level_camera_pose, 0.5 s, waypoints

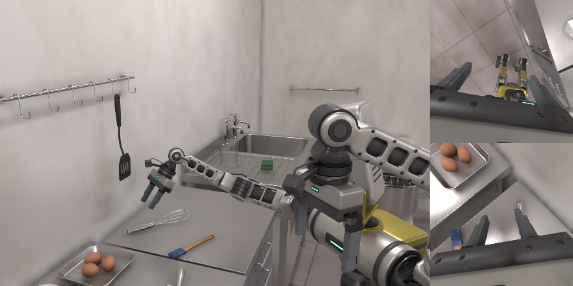R -263 596 1260, -52 80 -28, -62 -13 78, 50. L 179 339 542, 0 100 0, -41 0 91, 110. Camera 719, 0 28 96, 100 1 0
R434649565448580472438487578050 L545585386500600500459500591110

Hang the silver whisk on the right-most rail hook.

R426666576447585493455479587050
